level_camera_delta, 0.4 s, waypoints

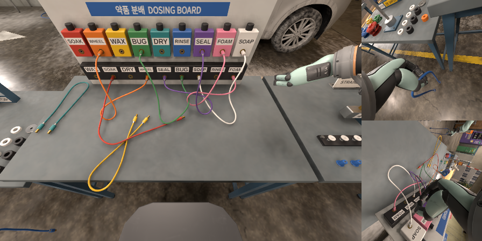R 305 252 343, 1 59 80, -95 27 -18, 0, tips 15 32 90, 16 48 92, 5 37 62. L -611 552 -61, 34 94 -8, 75 -32 -57, 0, tips 14 -39 102, 18 -45 101, 4 -33 90. Base. Head 0 45. Camera 1328, 0 81 59, 100 0 0

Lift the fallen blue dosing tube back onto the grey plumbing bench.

R500500501t500499500i500501500m500500500 L395429462510526527500t503491496i499507497m500502499 B500500500 E499500
